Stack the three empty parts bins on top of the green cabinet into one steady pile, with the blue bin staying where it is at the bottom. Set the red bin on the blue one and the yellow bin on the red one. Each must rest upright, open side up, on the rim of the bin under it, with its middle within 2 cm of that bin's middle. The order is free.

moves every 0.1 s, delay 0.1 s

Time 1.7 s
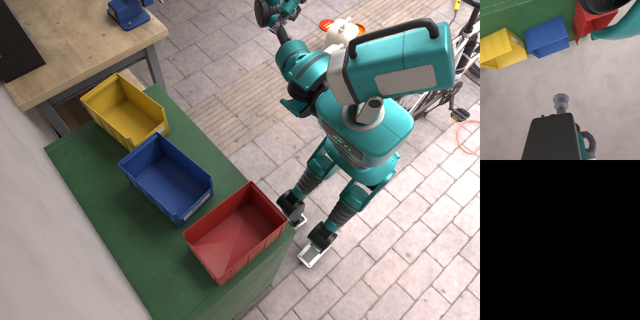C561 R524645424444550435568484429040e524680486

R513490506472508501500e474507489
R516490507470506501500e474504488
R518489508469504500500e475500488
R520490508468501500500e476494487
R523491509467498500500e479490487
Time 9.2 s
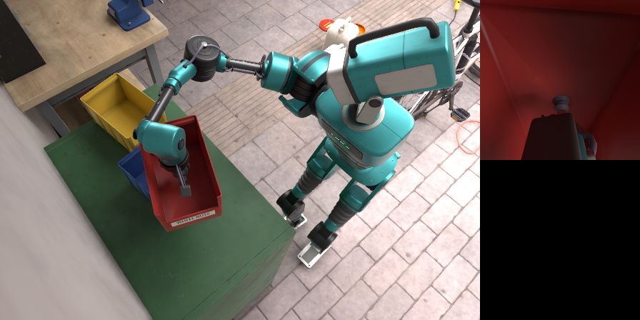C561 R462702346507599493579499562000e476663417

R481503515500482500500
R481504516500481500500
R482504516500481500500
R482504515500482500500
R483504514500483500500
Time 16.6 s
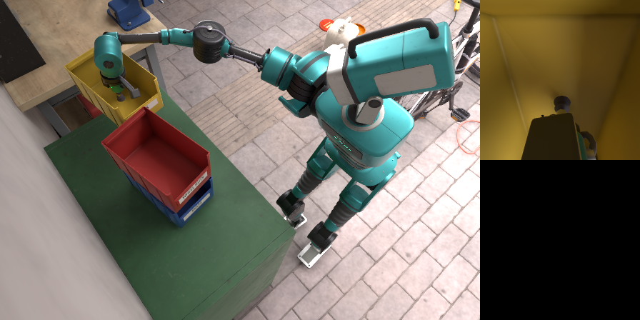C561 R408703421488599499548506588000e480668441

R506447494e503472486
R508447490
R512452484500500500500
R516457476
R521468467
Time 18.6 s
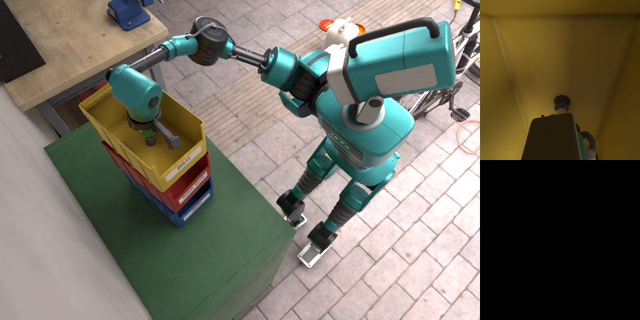C561 R446674358488599500548506587000e480650419

R501503500499500500500
R501506500499501499500
R500507500
R500507500
R501506500
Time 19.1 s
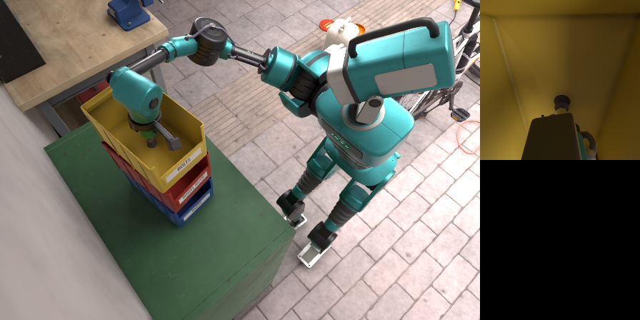C561 R446677358489599499549506587000e480652420

R501505500500500500530
hold
hold
hold
hold
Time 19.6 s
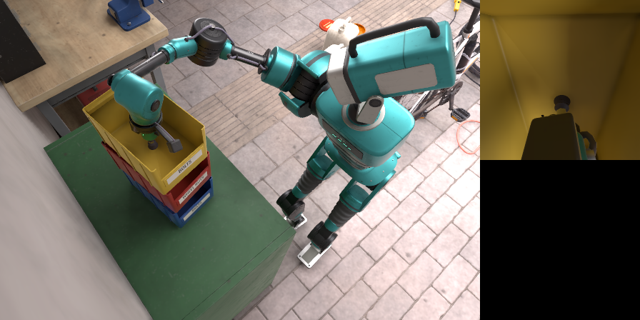C561 R447678358489599499549506587040e479652420

hold
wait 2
R500493500
R500482501
R500471503498500503500
R498463506496500506500
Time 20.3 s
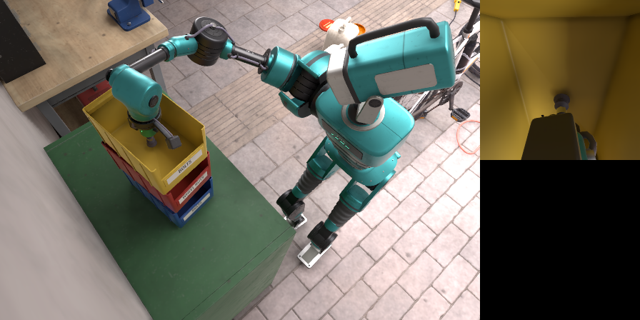C561 R447673359489599499549507587040e480651419

R496459513495500508500
R494459519494500510500
R495460525495500508500
R498463530498500506500
R501469534499500504500e511490521
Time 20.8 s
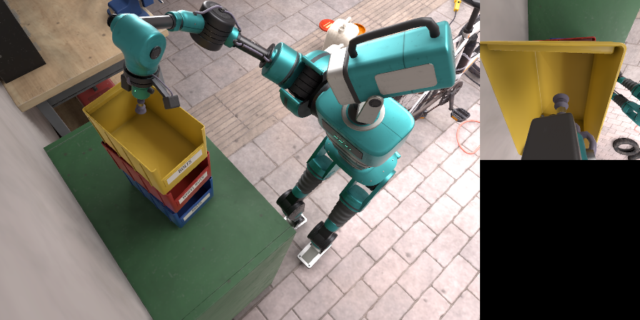C561 R445651368474596490547522586040e484644425

R505474538498500504500
R510481541496500506500
R513487540493499507500
R512491532493499507500e504517532
R509493523494499506500e501516521
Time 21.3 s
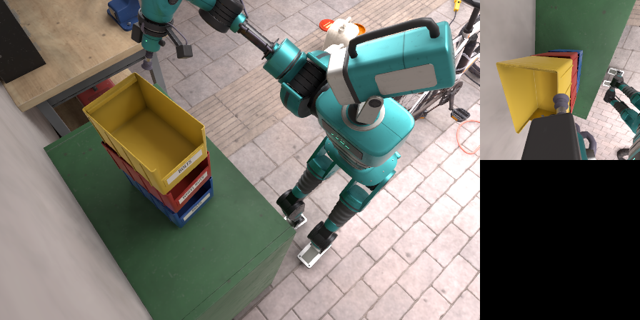C561 R449640389464591481543534584040e490644442

R505496511
R502499503499500501500
hold
hold
hold
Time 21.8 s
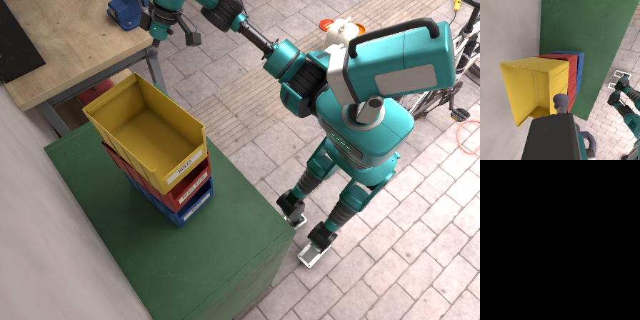C561 R451638394460589477541540582040e490648448

hold
hold
hold
hold
hold
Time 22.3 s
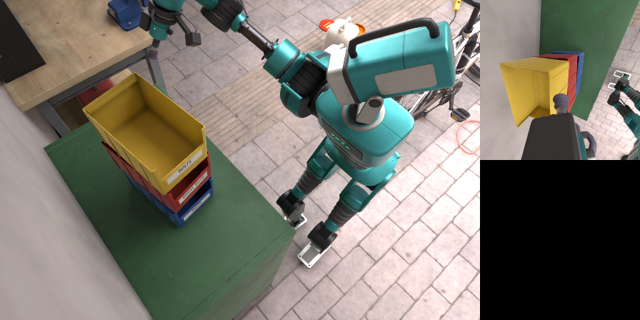C561 R451638394460589477541539582040e490648448

done
